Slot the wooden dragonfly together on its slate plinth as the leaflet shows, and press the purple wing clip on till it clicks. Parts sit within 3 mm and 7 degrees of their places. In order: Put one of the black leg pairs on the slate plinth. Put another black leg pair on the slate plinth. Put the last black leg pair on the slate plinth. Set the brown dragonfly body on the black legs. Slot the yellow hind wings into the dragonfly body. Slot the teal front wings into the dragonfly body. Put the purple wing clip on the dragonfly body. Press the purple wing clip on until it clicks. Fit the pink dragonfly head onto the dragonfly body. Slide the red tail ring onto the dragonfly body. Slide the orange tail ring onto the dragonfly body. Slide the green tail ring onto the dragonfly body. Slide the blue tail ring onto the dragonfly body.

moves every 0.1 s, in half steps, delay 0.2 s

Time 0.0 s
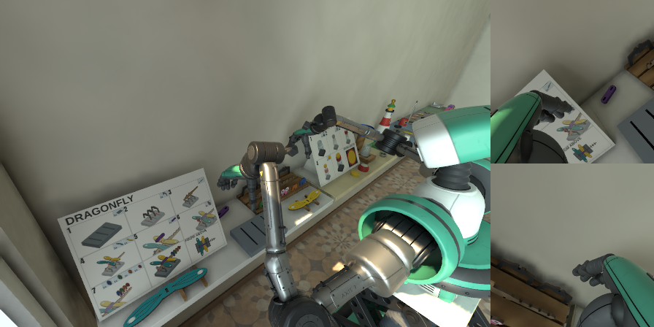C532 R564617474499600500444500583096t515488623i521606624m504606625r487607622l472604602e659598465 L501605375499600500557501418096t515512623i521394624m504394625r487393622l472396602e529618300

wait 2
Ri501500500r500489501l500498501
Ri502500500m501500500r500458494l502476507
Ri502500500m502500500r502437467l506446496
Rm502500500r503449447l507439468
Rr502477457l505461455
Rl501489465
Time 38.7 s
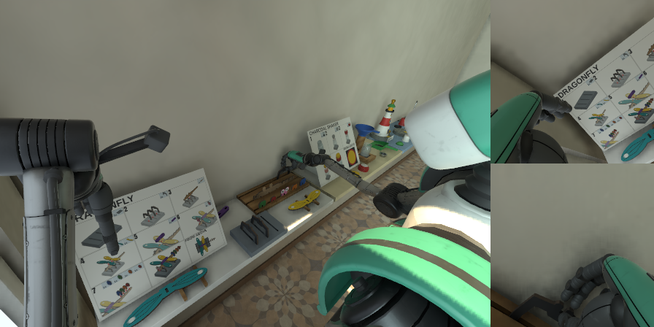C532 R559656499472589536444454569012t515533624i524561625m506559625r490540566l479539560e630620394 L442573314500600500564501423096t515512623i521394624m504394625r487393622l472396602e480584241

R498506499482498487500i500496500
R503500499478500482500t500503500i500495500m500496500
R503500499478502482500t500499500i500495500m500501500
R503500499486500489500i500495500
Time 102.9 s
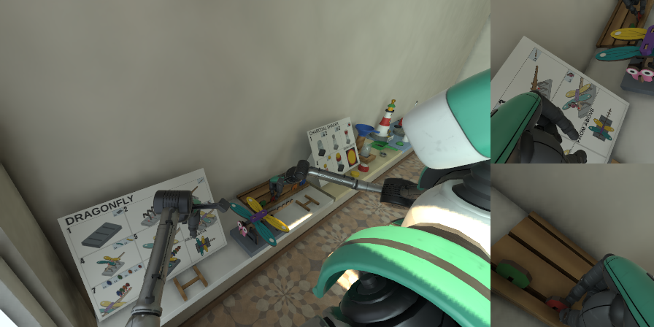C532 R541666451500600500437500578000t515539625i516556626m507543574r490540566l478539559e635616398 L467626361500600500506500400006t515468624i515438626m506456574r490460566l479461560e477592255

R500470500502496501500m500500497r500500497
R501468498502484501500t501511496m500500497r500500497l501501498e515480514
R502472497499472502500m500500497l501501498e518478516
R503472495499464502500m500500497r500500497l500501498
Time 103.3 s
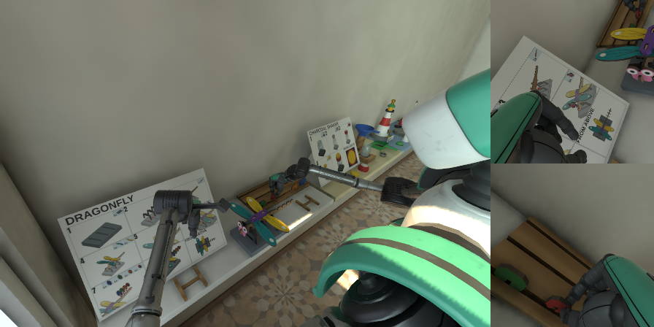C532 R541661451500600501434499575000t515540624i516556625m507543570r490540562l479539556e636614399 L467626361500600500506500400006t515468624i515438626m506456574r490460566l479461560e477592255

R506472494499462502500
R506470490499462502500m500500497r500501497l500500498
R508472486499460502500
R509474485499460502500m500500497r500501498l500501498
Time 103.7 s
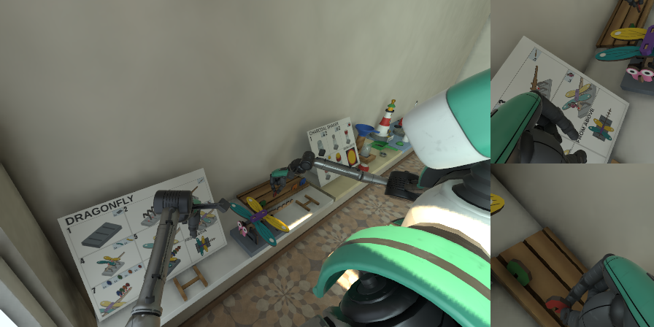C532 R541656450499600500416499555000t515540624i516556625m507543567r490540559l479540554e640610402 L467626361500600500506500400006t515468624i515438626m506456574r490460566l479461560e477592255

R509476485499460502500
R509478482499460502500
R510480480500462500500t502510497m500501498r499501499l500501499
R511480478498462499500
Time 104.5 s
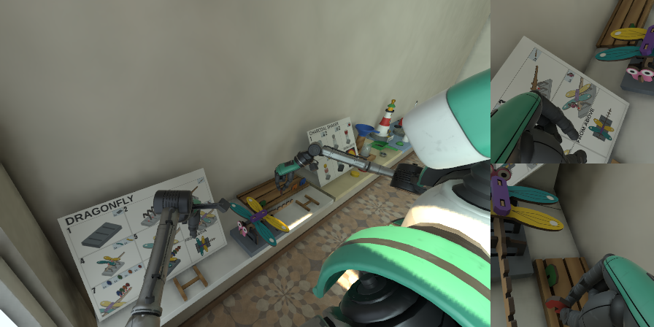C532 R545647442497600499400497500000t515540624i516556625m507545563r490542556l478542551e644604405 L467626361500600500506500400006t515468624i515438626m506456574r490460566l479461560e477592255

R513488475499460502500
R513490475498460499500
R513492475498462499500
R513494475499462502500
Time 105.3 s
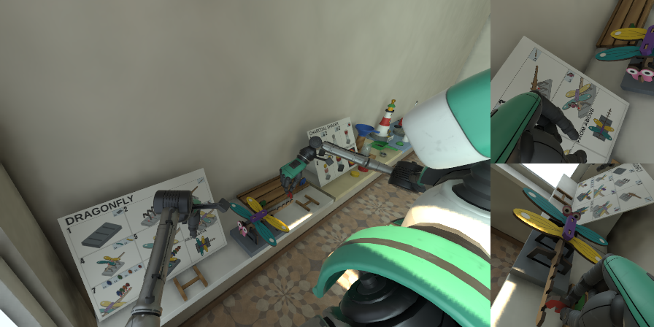C532 R551643431496600497415495448000t515540624i516556625m507545563r490543556l478542551e642603406 L467626361500600500506500400006t515468624i515438626m506456574r490460566l479461560e477592255

R501502498498496499500
hold
hold
R500506500502498504500
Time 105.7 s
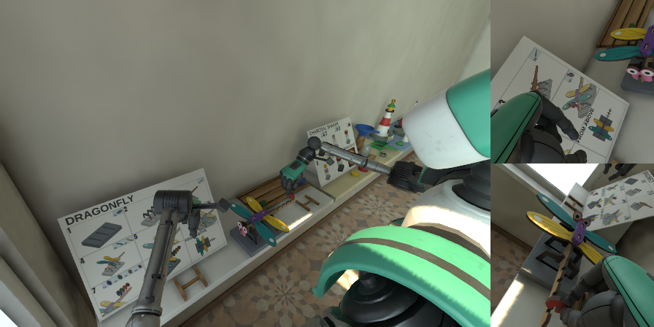C532 R551644431497600496418495443000t515540624i516556625m507545563r490543556l478542551e642604406 L467626361500600500506500400006t515468624i515438626m506456574r490460566l479461560e477592255

R499512502502496508500
R500512500500496507500
R500510500
R500512500502498501500
R500516500
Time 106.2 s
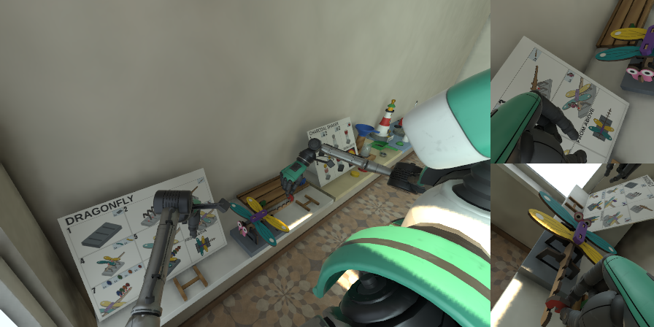C532 R551646431493600497419492442000t515540624i516556625m507545563r490543556l478542551e642605405 L467626361500600500506500400006t515468624i515438626m506456574r490460566l479461560e477592255

R500518500
R500518500t502508497i501492497
R500516500t500503499i500497499
R500512500t500499500i500501500
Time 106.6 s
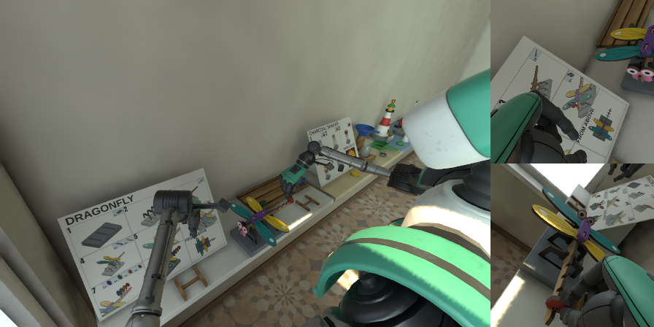C532 R551649431493600498420493441000t515540624i516556625m507545563r490543556l478542551e642606405 L467626361500600500506500400006t515468624i515438626m506456574r490460566l479461560e477592255

R500508500t500499500i500502500
Rt500498500i500502500
Rt500498500i500502500
Rt500497500i499503500
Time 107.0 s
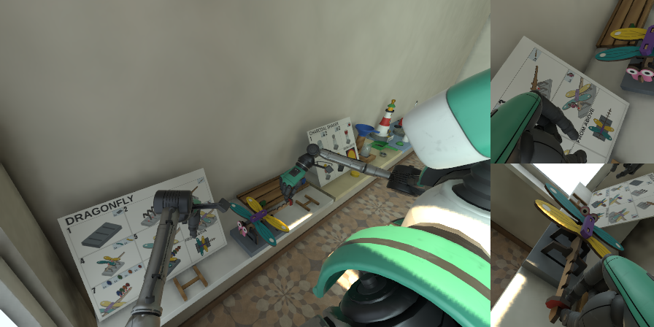C532 R551652431493600498420493441000t515538624i516558625m507545563r490543556l478542551e641607404 L467626361500600500506500400006t515468624i515438626m506456574r490460566l479461560e477592255

Rt500497500m500500502r500499502l500499501
Rm500497504r500496504l501498505
R500492500t500497500i500501500m500499507r500499505l500499503
R500478500m500500504r500499503l501498505
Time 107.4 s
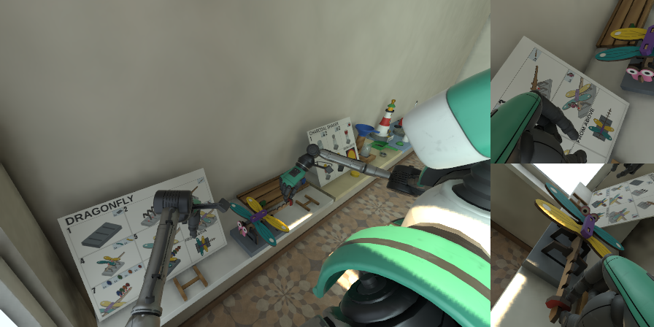C532 R551652431493600498420493441003t515535624i515560625m507544564r490543557l478542552e641607404 L467626361500600500506500400006t515468624i515438626m506456574r490460566l479461560e477592255

R502470504500506500500m500500503r500501504l501499504
R508474514498518499500m499500502
R513486524498528499500r500501503l500500502
R517494534498532499500m500500502r500500502l500500502
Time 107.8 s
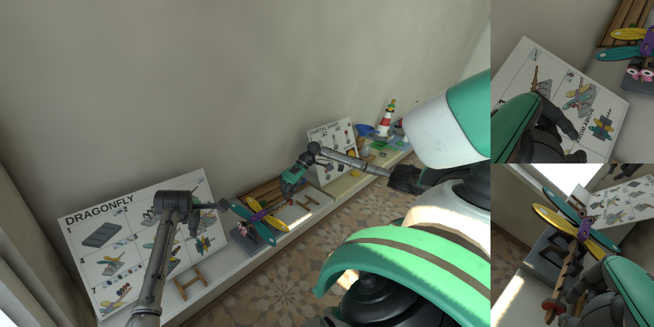C532 R551648432493600498418493443005t515532624i516561625m507543569r490541562l479539557e643605405 L467626361500600500506500400006t515468624i515438626m506456574r490460566l479461560e477592255

R519496537498536499500m500500502
R519498537501536498500m500500502r500499501e529486499
R519500537501536498500m500500502r500499501e529486499
R518500536499538497500
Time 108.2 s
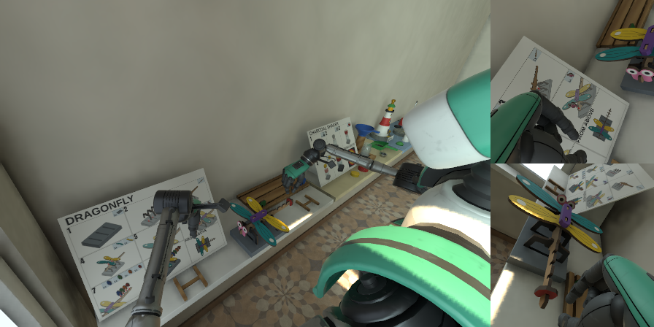C532 R555646439493600498406493465004t515532624i516561625m506543572r490541565l479539560e649603404 L467626361500600500506500400006t515468624i515438626m506456574r490460566l479461560e477592255

R518502536498538499500m500501502
R518504539501536498500
R518504539501536498500
R519504537499538497500
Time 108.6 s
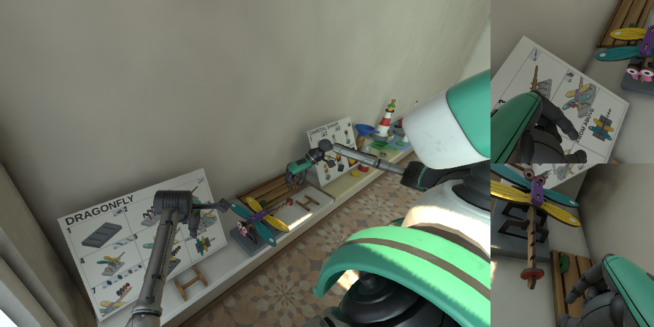C532 R558647447494600499401494492005t515532624i516561625m506543574r490540566l479539560e653601404 L467626361500600500506500400006t515468624i515438626m506456574r490460566l479461560e477592255

R518504536499538497500
R518504536501536498500
R517506538501536498500
R519508537501536498500
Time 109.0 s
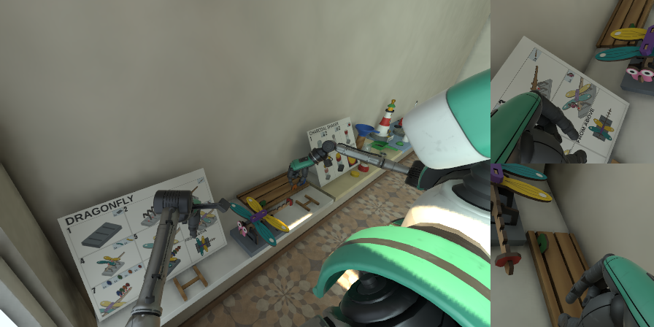C532 R562648455496600500402496519005t515532624i516561625m506544574r490540566l479539560e656600403 L467626361500600500506500400006t515468624i515438626m506456574r490460566l479461560e477592255

R518508536498538499500
R518508536499538497500
R518512536501536498500
R516514535501536498500
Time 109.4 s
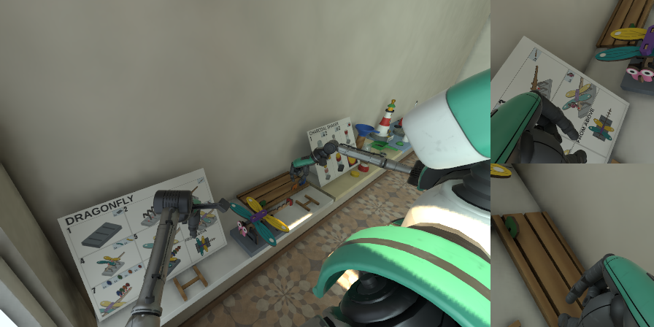C532 R566649463497600500411498545005t515532624i516561625m506544574r490540566l479539560e657600403 L467626361500600500506500400006t515468624i515438626m506456574r490460566l479461560e477592255

R516516535499536497500
R515518533499536497500
R512520526501532498500
R508520514501524498500
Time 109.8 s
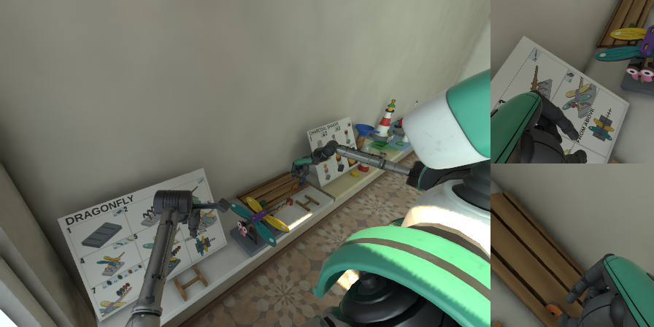C532 R570653471499600500425499566005t515532624i516561625m506544574r490540566l479539560e655602403 L467626361499600500506500400006t515468624i515438626m506456574r490460566l479461560e477592255

R505514508501516498500
hold
hold
R498500499500500500500
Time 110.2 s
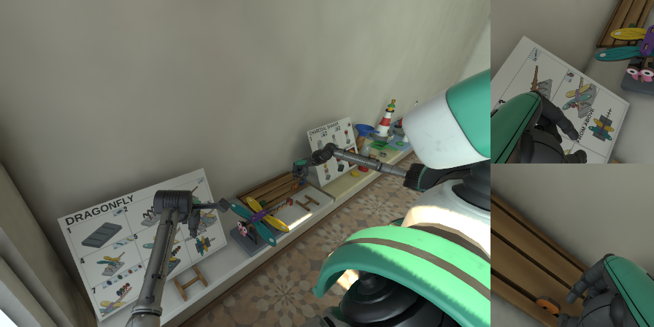C532 R571656474500600500437500578005t515532624i516561625m506544574r490540566l479539560e654603402 L467626361500600500506500400006t515468624i515438626m506456574r490460566l479461560e477592255

hold
R497504501
R494514506
R492526509
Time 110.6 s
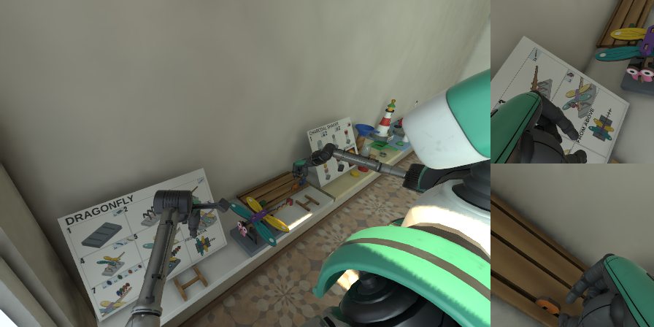C532 R571657474500600500437500578005t515532624i516561625m506544574r490540566l479539560e653603402 L467626361500600500506500400006t515468624i515438626m506456574r490460566l479461560e477592255

R495530509
R498528503t500504500i500496500
R500522500i500495500
R501516498t500504500i500495500
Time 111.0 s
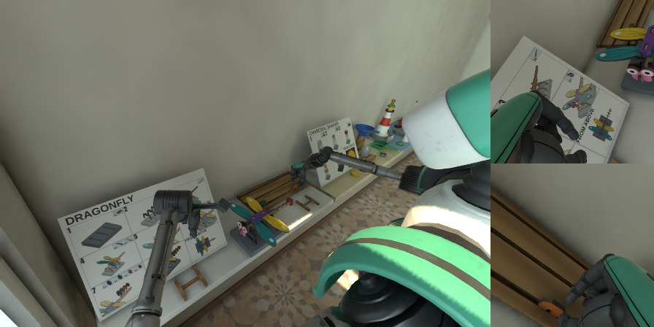C532 R570662475500600500437500578004t515533624i516561626m506544574r490540566l479539560e650606402 L467626361500600500506500400006t515468624i515438626m506456574r490460566l479461560e477592255

R500508500t500504500i501495500
Rt500504500i501495500
Rt500502500i500497500
Rt501503499i501495498m500500499l500500499
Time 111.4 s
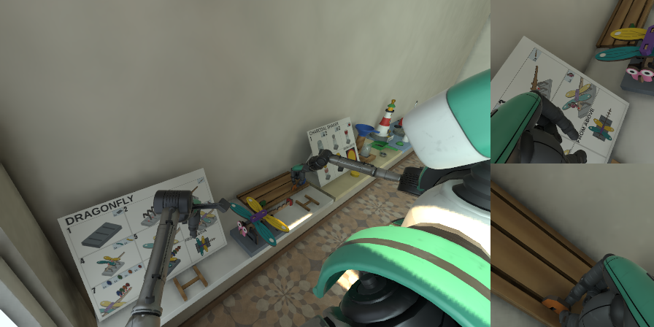C532 R570665475500600500437500578000t515537625i516556626m506544574r490540566l479539560e650606402 L467626361500600500506500400006t515468624i515438626m506456574r490460566l479461560e477592255

R501494498t501508497i501491496m500500497r500500498l500500497
R501480498t501512496i502489495r500500497l501500497
R498466496500494500500m500500497e509482508
R495458490500480500500i502489496m500500497r500500497l501501498
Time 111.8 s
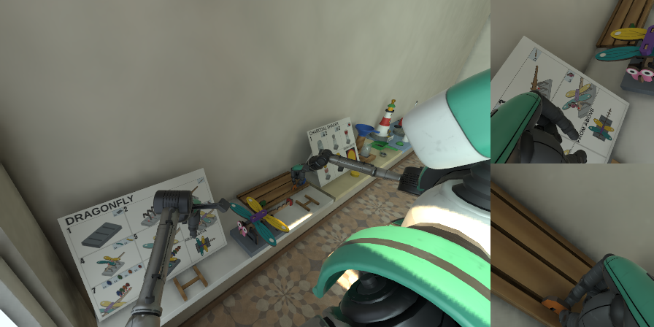C532 R570663475500600500437500578000t515538624i516554625m506544572r490540564l479539557e650606402 L467626361500600500506500400006t515468624i515438626m506456574r490460566l479461560e477592255

R491456483500470500500m500500497r500500497l501500498
R487458471499464502500t502511496m500500497l500500498
R482460464499462502500m500500497r500500497l500500498
R480464460499460502500
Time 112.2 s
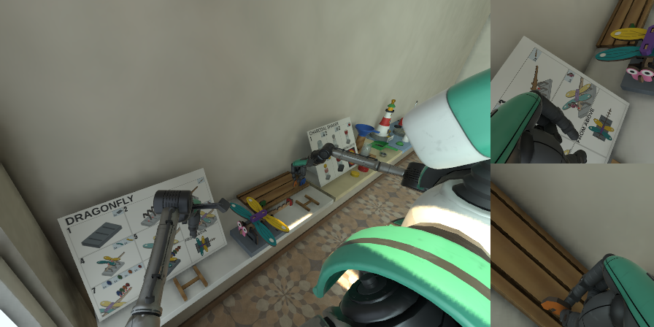C532 R568654471500600500423500564000t515538624i516554625m506544568r490540561l479540555e653602404 L467626361500600500506500400006t515468624i515438626m506456574r490460566l479461560e477592255

R479468457499460502500m500500497r500501497l500501498
R478472456499460502500
R477474453499460502500m500500497l500501498
R475478452499460502500m500501498r500501499
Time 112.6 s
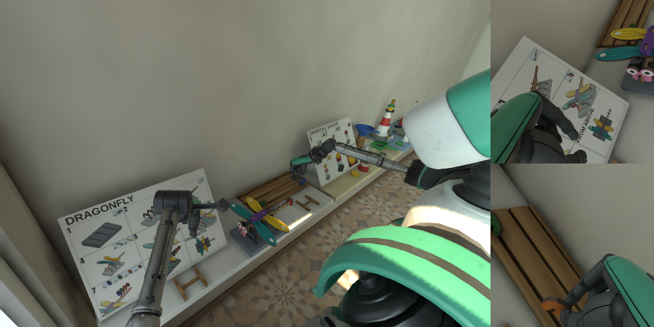C532 R563647462499600500408499540000t515538624i516554625m506544565r490541558l479541553e654600404 L467626361500600500506500400006t515468624i515438626m506456574r490460566l479461560e477592255

R475480452499460502500
R475482452499462502500
R474482449499462502500r499501499l500501499
R474484449499460502500
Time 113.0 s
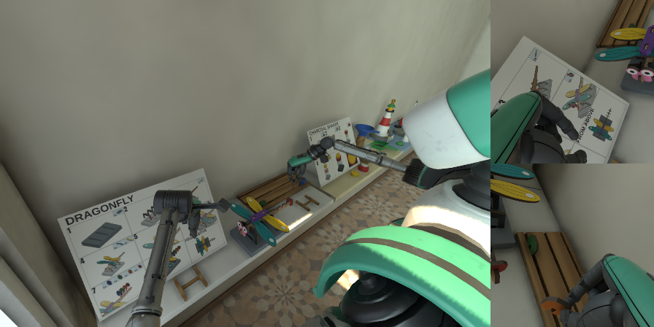C532 R559644454498600500401498515000t515538624i516554625m506545563r490542557l478541551e653600405 L467626361500600500506500400006t515468624i515438626m506456574r490460566l479461560e477592255

R474486449499460502500
R474490449497460501500
R474492449497462501500
R474494449499462502500
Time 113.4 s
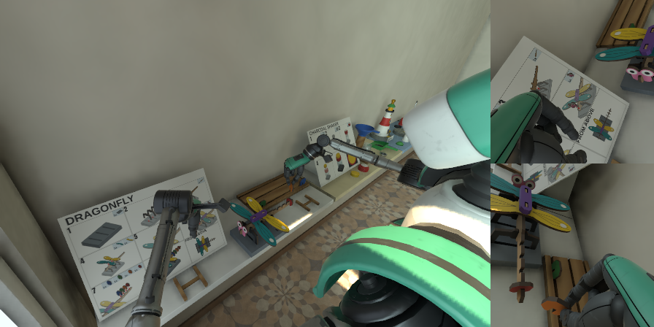C532 R553641443497600499401497486000t515538624i516554625m506545563r490542556l478542551e650601405 L467626361499600500506500400006t515468624i515438626m506456574r490460566l479461560e477592255

R474498449499462502500
R475504452499460502500
R478510459499464502500
R486516473500474500500
